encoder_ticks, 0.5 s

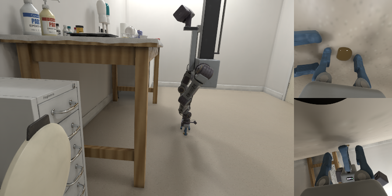R joints 24 16 21 50 -56 -6 60, 92 -74 26, 7 83 -55, -100 9 0, 60. L joints 29 -9 61 58 41 42 -31, 97 -14 14, 0 0 -100, 8 100 0, 57. Torso joints 13. Base. Camera 342 1509 765, 8 -96 -28, -100 -9 3
2325,2231,2284,2619,1406,1983,2728,60,2382,1951,2739,2711,2518,2522,1700,57,13,0,0,2048

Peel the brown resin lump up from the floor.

2329,2236,2280,2627,1402,1984,2725,60,2379,1941,2742,2702,2522,2523,1702,37,12,0,0,2048
